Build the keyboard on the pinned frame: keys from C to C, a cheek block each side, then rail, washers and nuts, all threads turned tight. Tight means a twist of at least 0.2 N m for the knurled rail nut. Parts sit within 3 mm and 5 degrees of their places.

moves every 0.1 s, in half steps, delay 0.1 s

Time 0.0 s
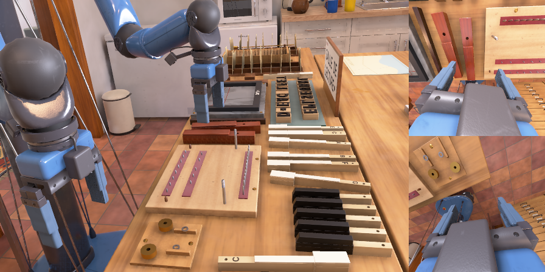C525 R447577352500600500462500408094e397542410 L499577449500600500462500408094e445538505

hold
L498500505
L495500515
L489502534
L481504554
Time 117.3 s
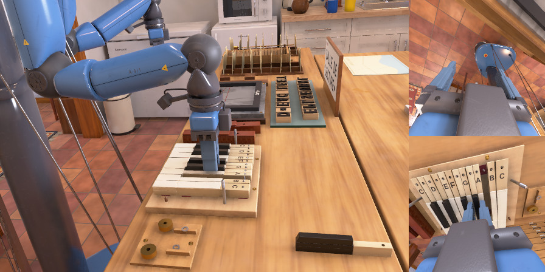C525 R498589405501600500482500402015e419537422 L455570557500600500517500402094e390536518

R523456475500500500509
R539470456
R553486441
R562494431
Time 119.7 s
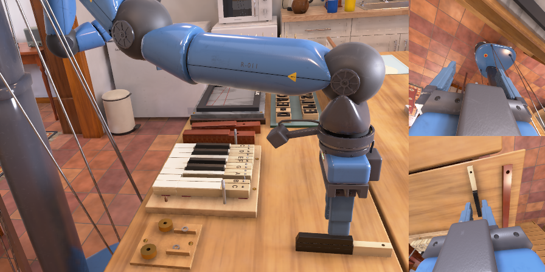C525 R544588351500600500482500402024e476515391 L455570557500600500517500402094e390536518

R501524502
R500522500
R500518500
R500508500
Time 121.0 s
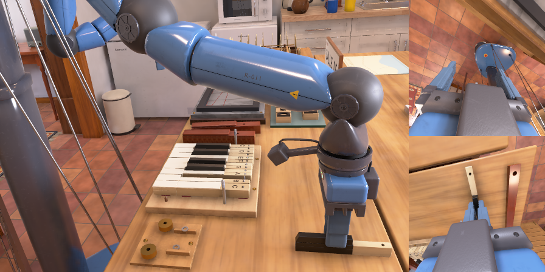C525 R544595351500600500482500402010e478512390 L455570557500600500517500402094e390536518

R500476500
R498456501
R498436501
R489426510
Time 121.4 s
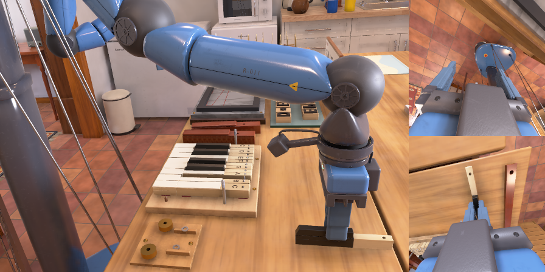C525 R544589351500600500482500402010e476514391 L455570557500600500517500402094e390536518

R475426524
R454450544
R437476561500500500500
R426494571
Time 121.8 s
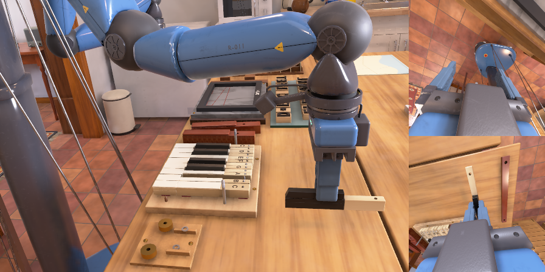C525 R539575357500600500482500402010e469521396 L455570557500600500517500402094e390536518

R421500575
R419502576
R419502576
R419502576
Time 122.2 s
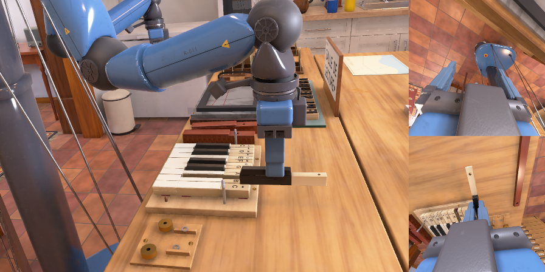C525 R522574373501600500482500402010e452532407 L455570557500600500517500402094e390536518

R419502576
R422504573
R430508566
R446526551
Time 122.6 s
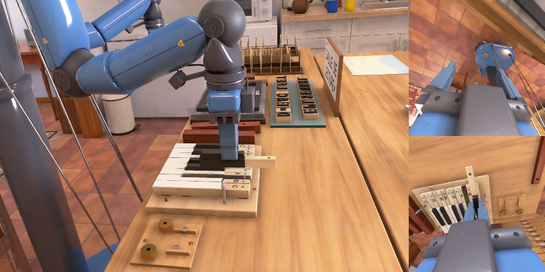C525 R505574389500600500482500402010e433537417 L455570557500600500517500402094e390536518

R464542536
R481540519
R494528506
R498516501
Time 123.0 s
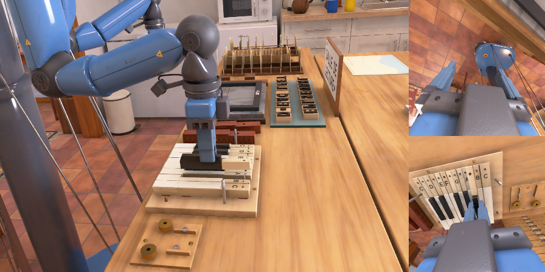C525 R496581398500600500482500402010e422537421 L455570557500600500517500402094e390536518

hold
hold
R500498500
hold
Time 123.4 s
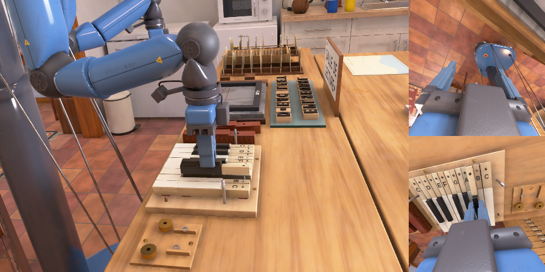C525 R496583398500600500482500402010e421537422 L455570557500600500517500402094e390536518

R502504499
R502508499
R500510500
R498512501
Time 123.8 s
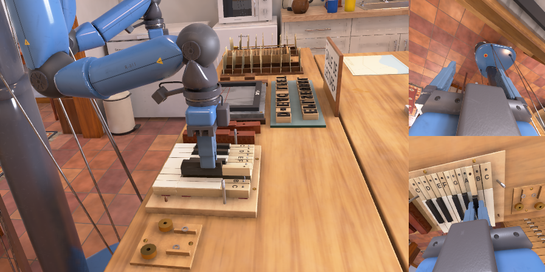C525 R497584398500600500482500402010e421537422 L455570557500600500517500402094e390536518

R498516501
R500518500
R500520500
R500518500
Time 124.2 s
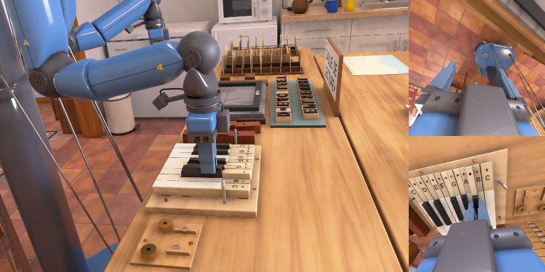C525 R496587398500600500482500402010e421537422 L455570557500600500517500402094e390536518

hold
R500502500
hold
hold
R500498500500500500510
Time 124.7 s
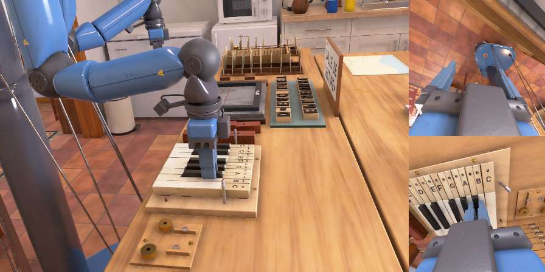C525 R496590398500600500482500402010e420537422 L455570557500600500517500402094e390536518

R500498500500500500505
hold
R500500500
hold
hold
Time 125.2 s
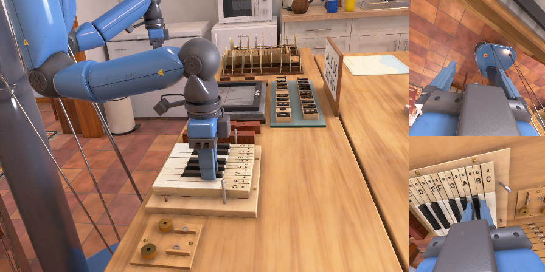C525 R496590398500600500482500402015e420537422 L455570557500600500517500402094e390536518

R500498500
R500490500
R501478502
R502464512
R502454525500498500527
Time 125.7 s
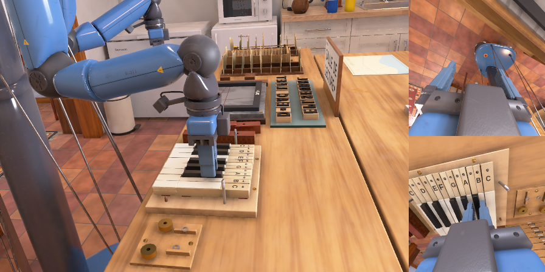C525 R496588398500600500482500402015e421537422 L455570557500600500517500402094e390536518

R504462547
R507478568500498500500
R510490586500496500500
R513496595500496500500
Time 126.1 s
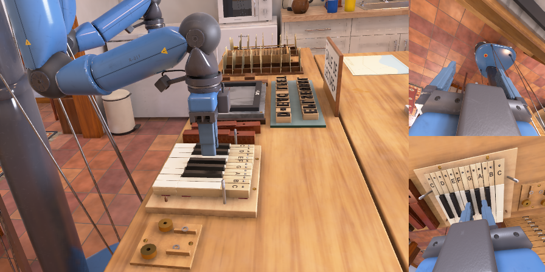C525 R498580408500600500483500401031e421537421 L455570557500600500517500402094e390536518

R513500602500496500500
R512502604502496499500
R513500606502496499500
R514500603502496499500
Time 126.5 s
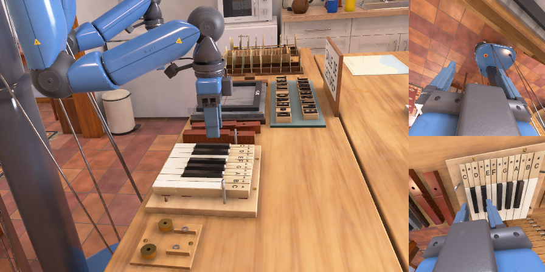C525 R501580430500600499487499401042e423537421 L455570557500600500517500402094e390536518

R513500600503496501500
R513500595503496501500
R512504587502496499500
R511508577
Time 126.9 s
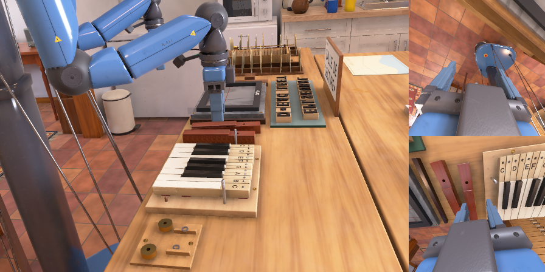C525 R504580451500600499490499401042e431537424 L455570557500600500517500402094e390536518

R508518563500498500500
R506528551500496500500
R505528532502496499500
R502522512
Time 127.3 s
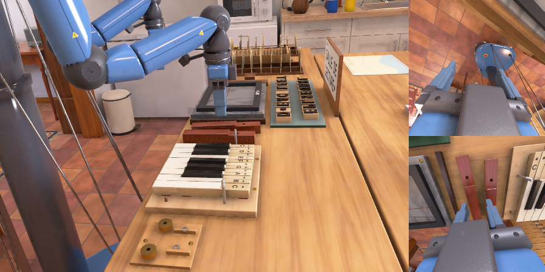C525 R506584466500600499492499400042e437536428 L455570557500600500517500402094e390536518

R499512503
hold
hold
hold
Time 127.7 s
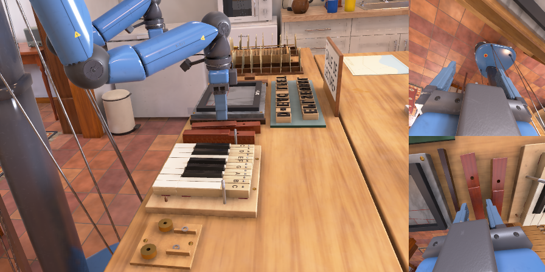C525 R506587468500600500493500400042e437536428 L455570557500600500517500402094e390536518

R500510500
R500520500501500502500
R500526500
R500524500
